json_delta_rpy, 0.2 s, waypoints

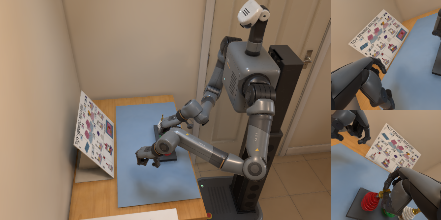R 431 62 141, 7 -2 -100, 99 -15 8, 0, tips 17 34 108, 24 52 109, 6 45 66, -13 42 58. L 537 248 150, 0 0 -100, -90 44 0, 29, tips 17 -15 108, 27 -77 109, 6 -44 74, -13 -40 67. Base. Camera 541 1135 1181, -7 -78 -63, -100 8 2

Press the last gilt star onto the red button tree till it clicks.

{"right": {"position": {"x": 0.1, "y": 2.6, "z": -1.8}, "rotation": {"roll": 0.0, "pitch": 0.0, "yaw": -3.8}, "thumb": {"thumb_x": 2.5, "thumb_y": 15.0, "thumb_z": -8.0}, "index": {"index_x": -1.0, "index_y": -13.5, "index_z": -9.5}, "middle": {"middle_x": 0.0, "middle_y": -0.5, "middle_z": 0.3}, "ring": {"ring_x": 0.0, "ring_y": 0.0, "ring_z": 1.0}}, "left": {"position": {"x": 0.0, "y": 0.1, "z": 0.0}, "thumb": {"thumb_x": 0.1, "thumb_y": 0.1, "thumb_z": 0.0}, "index": {"index_x": -0.1, "index_y": 0.8, "index_z": 0.0}, "middle": {"middle_x": 0.0, "middle_y": -0.1, "middle_z": -0.3}, "ring": {"ring_x": -0.1, "ring_y": -0.2, "ring_z": -0.6}}}
